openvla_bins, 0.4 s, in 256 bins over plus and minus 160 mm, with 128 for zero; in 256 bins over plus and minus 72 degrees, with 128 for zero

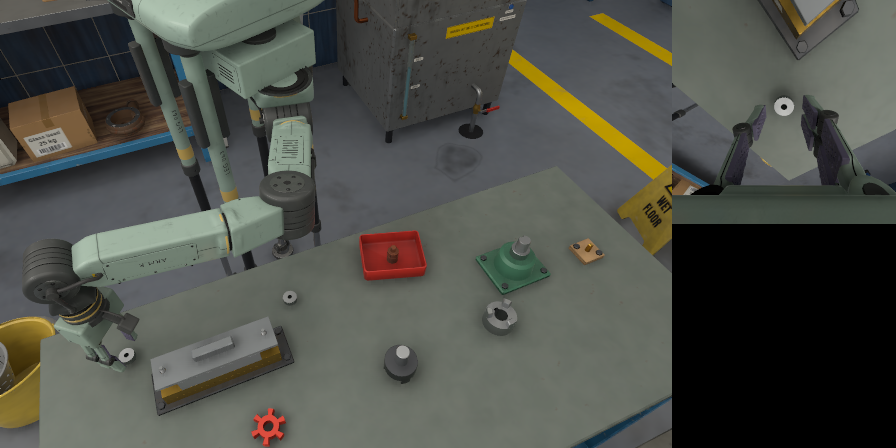R -391 224 822, 2 64 77, -27 74 -61, 46. Base. Camera 1670, -2 -64 -77

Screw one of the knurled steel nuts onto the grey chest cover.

128 139 142 128 121 120 98 128 128 128
